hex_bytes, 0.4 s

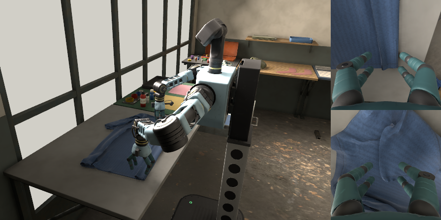R -20 731 1492, 1 100 -3, 17 -4 -99, 53, tips 19 -35 131, 19 34 131, -19 35 131, -19 -35 131. L -95 729 978, -4 100 2, 92 5 -39, 58, tips 19 37 131, 19 -37 131, -19 -37 131, -19 37 131. Base. Camera 1512, 1 40 91, 100 -3 0

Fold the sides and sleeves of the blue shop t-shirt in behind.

7F78018A07FC7FD7ED84B8008008008008008008008008008008008007F88308DE8067F07817C0800800800800800800800800800800800800800800800
